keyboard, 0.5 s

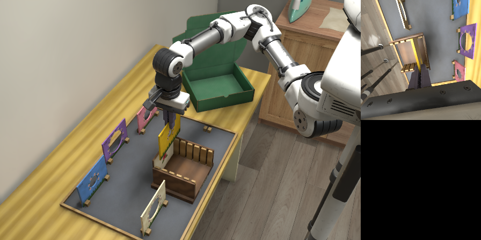R -30 809 833, 0 100 0, -90 0 43, 4. Base. Camera 1052, 0 69 72, 100 0 0

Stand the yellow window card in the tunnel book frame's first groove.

> a1 f5 s1 x4
